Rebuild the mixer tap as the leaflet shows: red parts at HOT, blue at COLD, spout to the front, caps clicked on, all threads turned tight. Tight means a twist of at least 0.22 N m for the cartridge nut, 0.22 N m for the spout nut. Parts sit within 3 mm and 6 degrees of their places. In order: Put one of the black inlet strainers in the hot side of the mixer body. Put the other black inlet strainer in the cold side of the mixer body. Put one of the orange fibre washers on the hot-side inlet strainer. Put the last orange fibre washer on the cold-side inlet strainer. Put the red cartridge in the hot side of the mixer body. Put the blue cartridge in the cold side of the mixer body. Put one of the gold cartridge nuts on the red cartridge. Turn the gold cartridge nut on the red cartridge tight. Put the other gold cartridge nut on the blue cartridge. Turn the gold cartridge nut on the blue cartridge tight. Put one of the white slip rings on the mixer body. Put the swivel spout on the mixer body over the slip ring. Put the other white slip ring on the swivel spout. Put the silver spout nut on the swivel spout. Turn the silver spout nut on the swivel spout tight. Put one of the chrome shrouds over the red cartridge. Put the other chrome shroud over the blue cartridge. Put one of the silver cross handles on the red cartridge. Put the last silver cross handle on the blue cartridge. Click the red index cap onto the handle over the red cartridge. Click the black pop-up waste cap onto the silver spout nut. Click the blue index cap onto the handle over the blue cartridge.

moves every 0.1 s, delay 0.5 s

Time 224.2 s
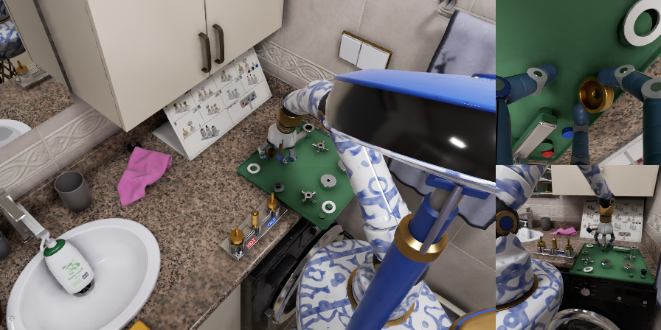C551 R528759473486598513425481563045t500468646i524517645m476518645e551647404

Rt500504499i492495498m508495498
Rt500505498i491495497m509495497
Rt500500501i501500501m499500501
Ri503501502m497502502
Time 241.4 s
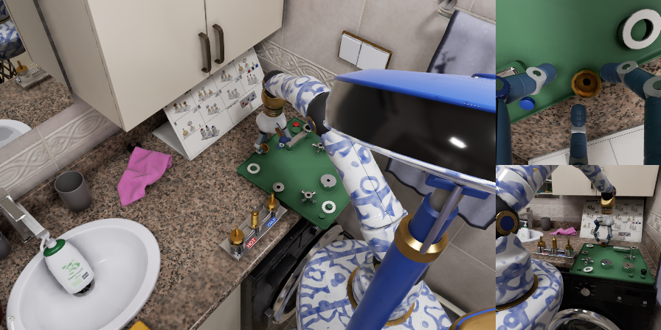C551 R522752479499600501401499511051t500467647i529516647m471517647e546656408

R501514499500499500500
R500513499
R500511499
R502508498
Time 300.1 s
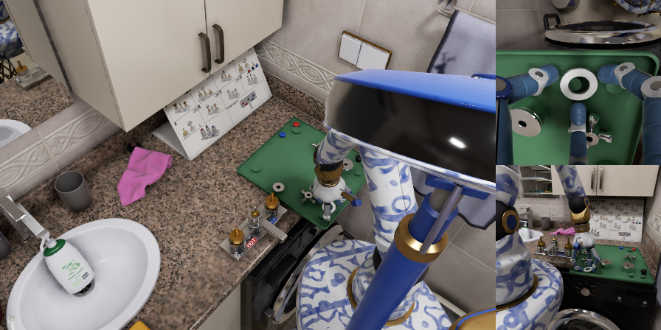C551 R565761425517598510406519472045t500469646i526515646m473515646e559629379

Rt500504500i496498500m504498500
Rt500505500i496498500m504498500
Rt500499500i496498500m499500500
Rt500499500i496498500m499500500
Rt500504499i497499499m505497498
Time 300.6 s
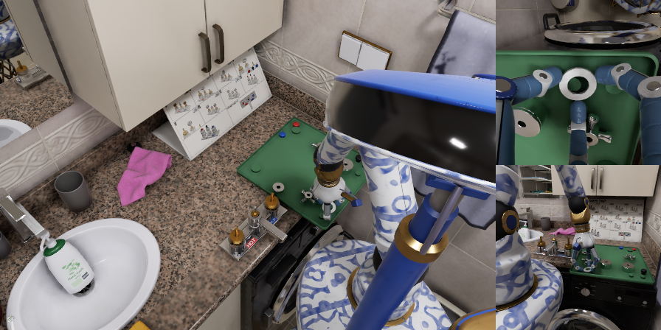C551 R565761425517598509406519472038t500474646i524513646m476514646e559629379

Rt500508498i495497498m509495497
Rm509495497
hold
hold
hold
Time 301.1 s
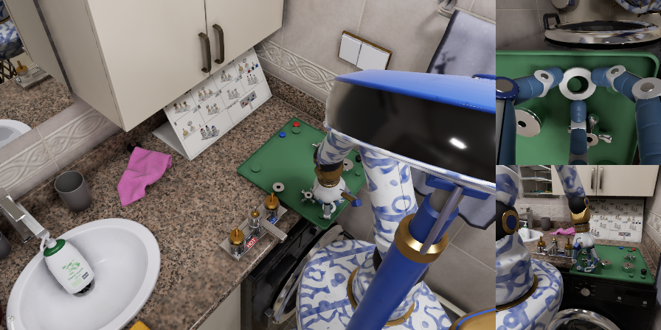C551 R565761425517598510406519472034t500474647i520511647m477513647e559629379

hold
R500500500
hold
R500499500
R500497500
R500494500t500505498i495498498m506496498
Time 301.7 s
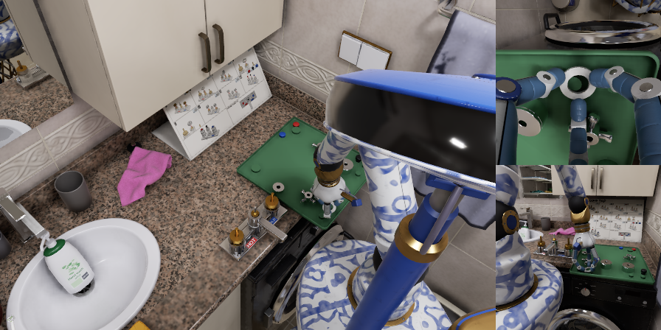C551 R565761425517598510406519472030t500476647i519510646m479512646e559629379

R500491500t500504499i495498498m504497499
R496487498499500501500t500498502i502502502m497502503
R490484497498500502500t500500502i500501503m499500503
R480481495498500503500t500501502i500500503m500500503
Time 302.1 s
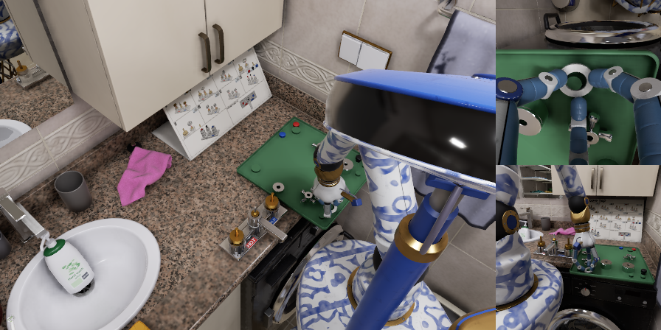C551 R565760425517598510406519472023t500480645i517509645m483510645e559629379

R478483493498500503500t500504501i497498501m503498501
R487491495t500505500i495497500m505497500
R496498499499500500500t500505500i495497500m506497500
Rt500506500i495497500m506497500
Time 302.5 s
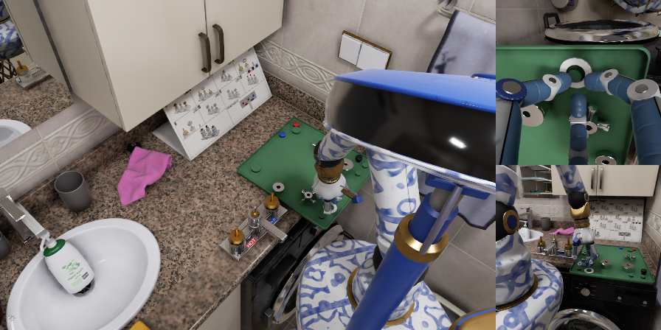C551 R564756425516598509406518472018t500482646i515508645m486508645e562627376

Rt500505500i495497500m506497500
hold
R503499501499500501500t500493500i506503499m494504499
R508499503499500503500t500487500i511506499m488507499
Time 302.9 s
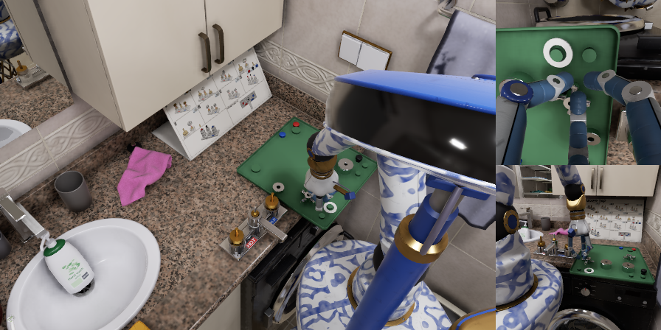C551 R557751422513599507405515472011t500487647i512507647m488507647e566625371

R515498505498500506500t500482499i516509499m484509499
R521496507497500508500t500482500i516510500m483509500
R520496507497500508500
R515498505497500506500t500494500m493504500
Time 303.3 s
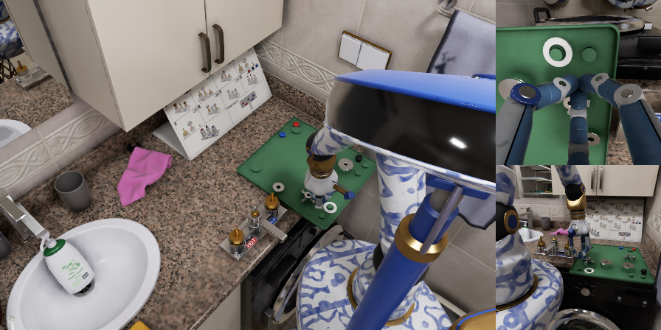C551 R557751423513599506405515471001t500491647i508504648m493504648e565625371

R508499503498500503500
hold
hold
hold
